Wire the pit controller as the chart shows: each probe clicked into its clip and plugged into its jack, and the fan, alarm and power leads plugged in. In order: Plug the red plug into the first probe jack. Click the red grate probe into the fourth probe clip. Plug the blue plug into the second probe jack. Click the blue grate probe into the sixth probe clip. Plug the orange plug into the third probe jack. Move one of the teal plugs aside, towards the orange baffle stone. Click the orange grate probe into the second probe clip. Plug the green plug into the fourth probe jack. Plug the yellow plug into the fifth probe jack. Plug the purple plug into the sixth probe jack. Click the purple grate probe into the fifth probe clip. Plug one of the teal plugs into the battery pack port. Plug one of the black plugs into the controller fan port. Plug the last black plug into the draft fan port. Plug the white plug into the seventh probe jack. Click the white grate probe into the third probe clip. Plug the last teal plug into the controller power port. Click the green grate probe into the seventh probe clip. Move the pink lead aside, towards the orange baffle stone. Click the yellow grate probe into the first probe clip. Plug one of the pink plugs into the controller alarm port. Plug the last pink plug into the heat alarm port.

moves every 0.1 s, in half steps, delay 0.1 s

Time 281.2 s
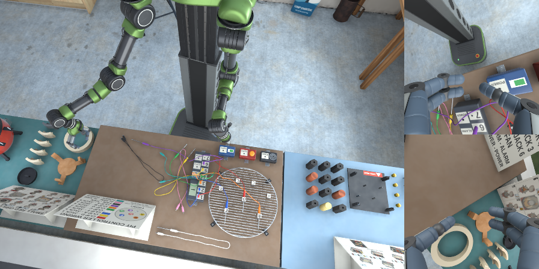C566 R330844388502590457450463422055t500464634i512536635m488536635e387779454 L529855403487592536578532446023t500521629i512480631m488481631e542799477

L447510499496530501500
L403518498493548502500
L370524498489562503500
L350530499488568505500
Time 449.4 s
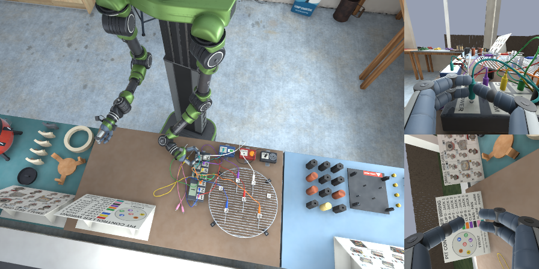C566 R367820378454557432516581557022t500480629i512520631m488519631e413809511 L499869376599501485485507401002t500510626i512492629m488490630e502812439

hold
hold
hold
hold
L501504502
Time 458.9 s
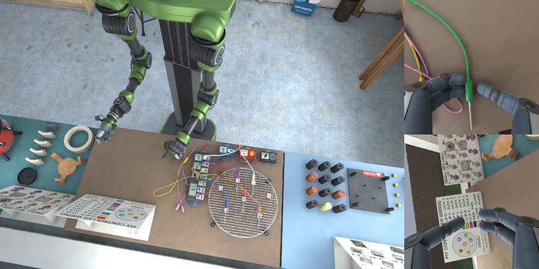C566 R367820379454557432516581556022t500480629i512520631m488519631e413809511 L459886385505600496423506563016t500517628i512484630m488484631e512812449

Lt500497502i500505500m500505500
Li500505500m500505500
Lt500498503i500505500m500505500
Lt500501501i500501499m500501499
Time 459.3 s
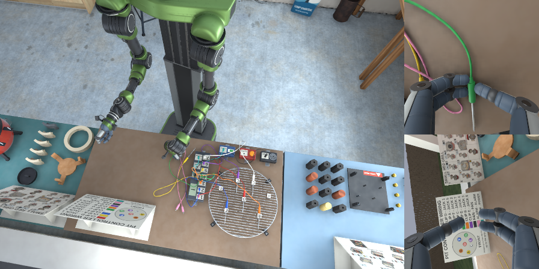C566 R367820379454557432516581556022t500480629i512520631m488519631e413809511 L459886385505600495423507563007t500513627i512488631m488489631e512812449

Lt500496498i500504497m500505497
Lt500492495i500508495m500508495
Lt500490495i500509495m500509495
L504508501
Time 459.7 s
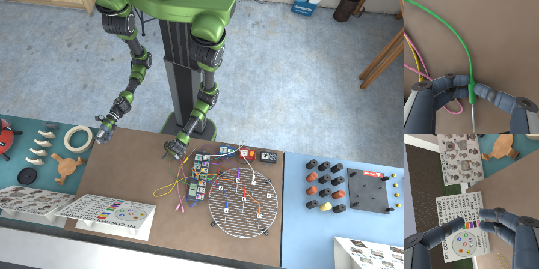C566 R367820379454557432516581557022t500480629i512520631m488519631e413809511 L459886385505600495423507563005t500512626i512490629m488490629e512812449

hold
hold
L502480500
L501452496498502501500
L494412474484516506500
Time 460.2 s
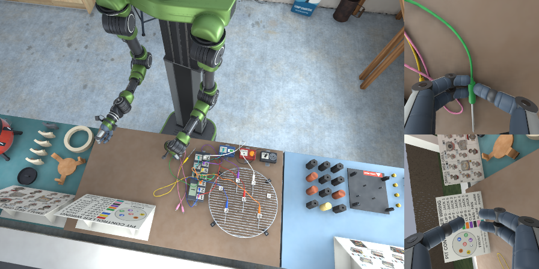C566 R367820379454557432516581557022t500480629i512520631m488519631e413809511 L459886385505600495423507563004t500511626i512490629m488490630e512812449

L490386452470530511500
L494368434455544513500
L506358429447550513500
L525354434441550512500
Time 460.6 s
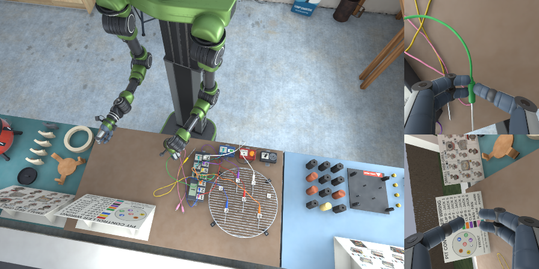C566 R367820378454557432516581557022t500480629i512520631m488519631e413809511 L458870378499598482431513572004t500511626i512490630m488490630e513812451

L544354443440548509500
L562356452439544505500
L577360458438542499500
L595372467440540493500
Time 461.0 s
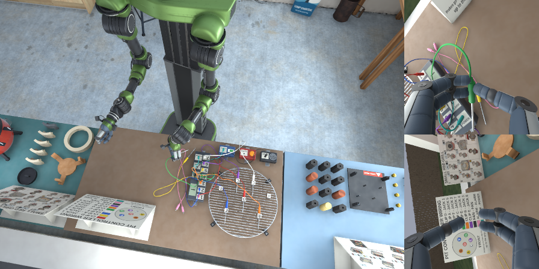C566 R367820378454557432516581557022t500480629i512520631m488519631e413809511 L463847367484587453451534580004t500511626i512490630m488490630e515811456

L612386473442540483500
L634416479446546470500
L651446483451552457500
L662468488459558444500
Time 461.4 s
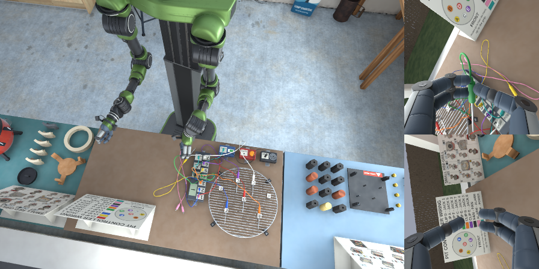C566 R367820378454557432516581557022t500480629i512520631m488519631e413809511 L477829362476572434469559575004t500511626i512490630m488490630e514810464

L669480494467560436500
L671484503477562430500
L667494508486566426500
L645528506501574424500
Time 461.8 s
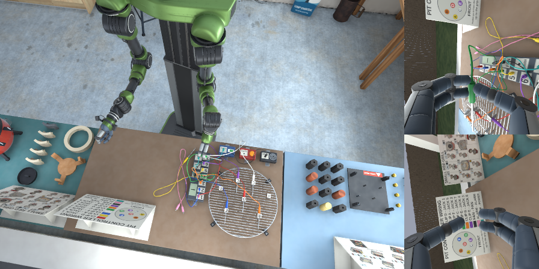C566 R367820379454557432516581557022t500480629i512520631m488519631e413809511 L506822360472563427519578560004t500511626i512490630m488490630e507809467

L617570503517584420500t500491495i500509495m500510495
L583610499531592419500
L559632495543596422500
L543638493550598426500
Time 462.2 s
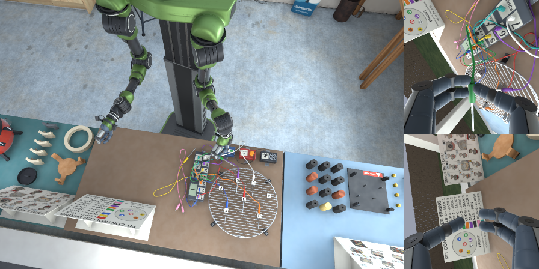C566 R367820379454557432516581557022t500480629i512520631m488519631e413809511 L526830360472577443571556541004t500511626i512490630m488490630e505811461

L534636490555598431500
L527628490558596436500
L523618491556590444500
L516598494542568459500
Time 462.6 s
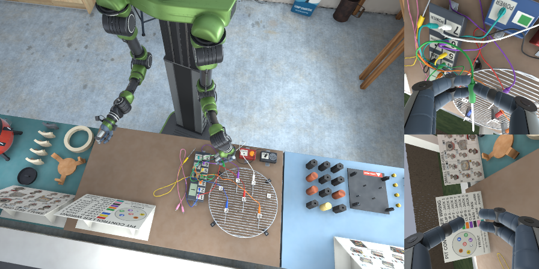C566 R367820378454557432516581557022t500480629i512520631m488519631e413809511 L532853360485597482599516504004t500511626i512490629m488490630e508812453

L507574496522544477500
L502546499
hold
hold
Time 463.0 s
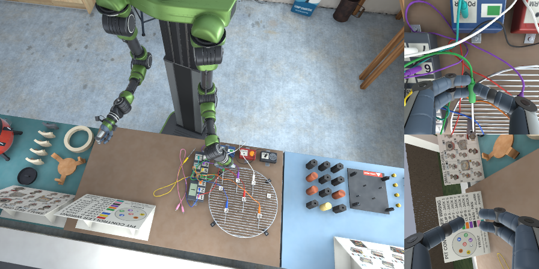C566 R367820378454557432516581557022t500480629i512520631m488519631e413809511 L535866359500600503597501475004t500511626i512490629m488490630e510812448

hold
hold
L499498496498502500500
L498498491498504500500
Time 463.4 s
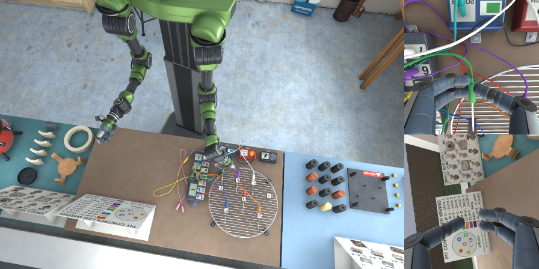C566 R367820378454557432516581557022t500480629i512520631m488519631e413809511 L534867359500600503596501474004t500511626i512490629m488490630e510812448

L497498487
L497498487
L497500489
L498502491
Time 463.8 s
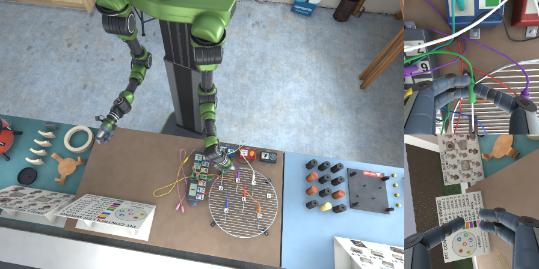C566 R367820378454557432516581557022t500480629i512520631m488519631e413809511 L534867357500600502596500472004t500511626i512490629m488490630e510812447

L498502493
L500502494
L500500494
L499498496
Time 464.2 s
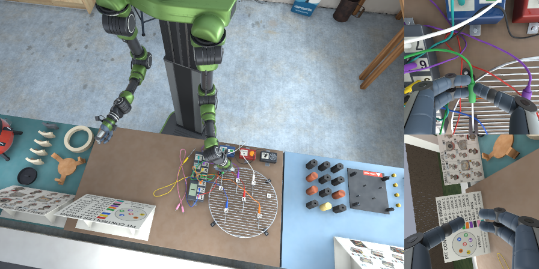C566 R367820378454557432516581557022t500480629i512520631m488519631e413809511 L534868355500600502596500472004t500511626i512490629m488490630e510812446

hold
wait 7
L500498502
L499498498
L500498494
